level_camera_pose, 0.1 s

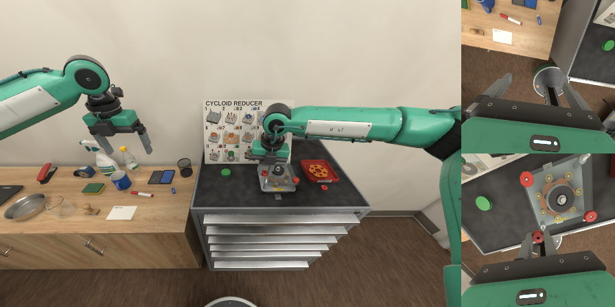R 123 407 380, -2 100 0, 99 2 -13, 23. L -310 294 366, 0 100 0, 100 0 1, 110. Base. Camera 531, 0 65 76, 100 0 0
R531602345498600500599502487023 L422574341500600500600500501110 B500500500

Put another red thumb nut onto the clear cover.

R534604344499600500599501511012 L423574341500600500600500501110
